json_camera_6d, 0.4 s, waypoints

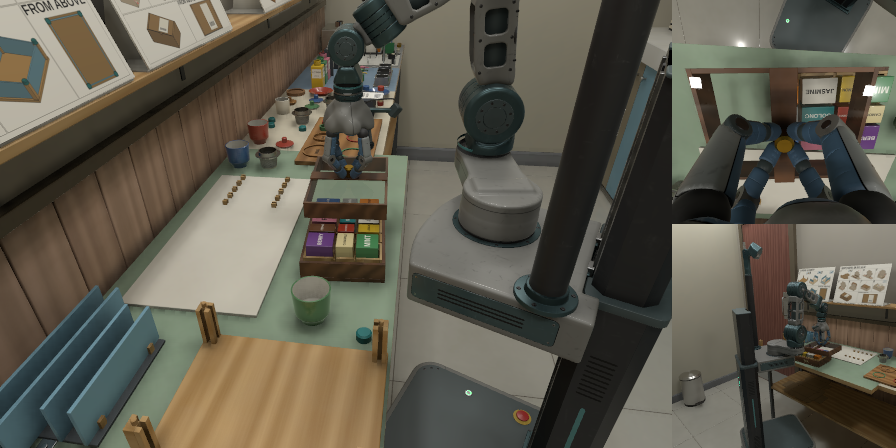R 29 -123 1013, 2 84 54, -78 35 -51, 17, tips 0 -18 156, 19 0 156, 0 18 157, -18 0 156. Base. Camera 600, -2 -84 -54
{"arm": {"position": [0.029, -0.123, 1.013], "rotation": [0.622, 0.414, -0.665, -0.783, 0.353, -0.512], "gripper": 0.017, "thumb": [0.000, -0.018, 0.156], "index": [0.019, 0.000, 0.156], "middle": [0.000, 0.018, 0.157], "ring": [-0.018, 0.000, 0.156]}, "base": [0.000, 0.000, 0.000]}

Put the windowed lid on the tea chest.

{"arm": {"position": [0.020, -0.068, 0.957], "rotation": [0.640, 0.398, -0.657, -0.768, 0.360, -0.530], "gripper": 0.002, "thumb": [0.000, 0.002, 0.144], "index": [-0.012, 0.000, 0.136], "middle": [0.000, -0.014, 0.135], "ring": [0.013, 0.000, 0.136]}, "base": [0.000, 0.000, 0.000]}
